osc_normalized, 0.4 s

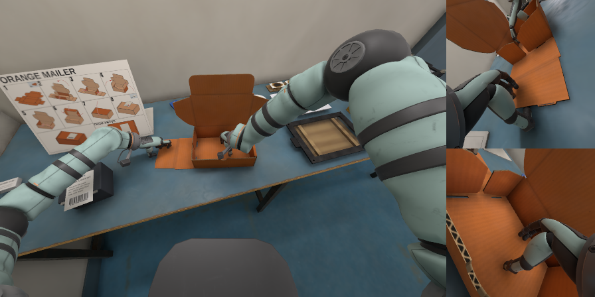R 529 -11 14, 1 0 -100, 92 38 1, 59, tips 12 3 104, 17 75 105, 3 75 105. L 515 258 2, 8 -12 -99, -53 83 -14, 31, tips 12 -9 91, 13 -69 92, 5 -37 62. Base. Head 0 46. Camera 158 2 553, 56 0 -83, 0 -100 0

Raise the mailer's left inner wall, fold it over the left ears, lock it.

[0.000, 0.000, 0.000, 0.000, 0.000, 0.000, -0.44, 0.000, 0.000, 0.000, 0.000, 0.000, 0.000, 0.000, 0.000, 0.000, 0.002, -0.046, 0.016, -0.057, -0.002, 0.000, 0.23, 0.000, 0.000, 0.000, 0.000, 0.000, 0.000, 0.000, 0.000, 0.000, 0.000, 0.000, 0.000, 0.000, 0.000]
